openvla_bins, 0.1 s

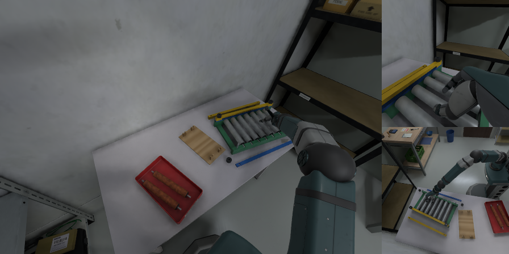R 444 -46 902, -32 16 93, 85 -38 36, 18, tips 15 23 124, 16 71 126, 6 43 71. Base. Head 48 49. Camera 742, 0 -66 -75

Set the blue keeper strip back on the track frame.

125 135 122 128 128 128 50 128 128 128 128 128 128 128 128 128 128 128 128 128 128
